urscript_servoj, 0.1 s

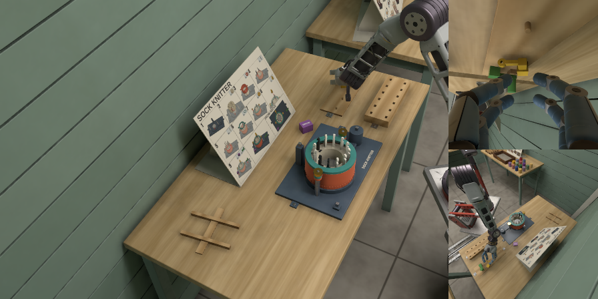R joints 53 33 119 -109 35 54, 572 -572 72, -10 -76 -64, 99 -13 0, 29, tips 18 -23 146, 18 22 147, -18 23 146, -18 -23 146. Torso joints 312. Camera 1029 940 1335, 2 -69 -72, -99 8 -10
servoj([0.9256, 0.5762, 2.0756, -1.8956, 0.6031, 0.9511])
rq_move(196)
set_thumb([0.018, -0.023, 0.146])
set_index([0.018, 0.022, 0.147])
set_middle([-0.018, 0.023, 0.146])
set_ring([-0.018, -0.023, 0.146])
set_torso([0.312])

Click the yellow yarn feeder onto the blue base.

servoj([0.9457, 0.6192, 2.0381, -1.9161, 0.6001, 0.9637])
set_index([0.018, 0.023, 0.147])
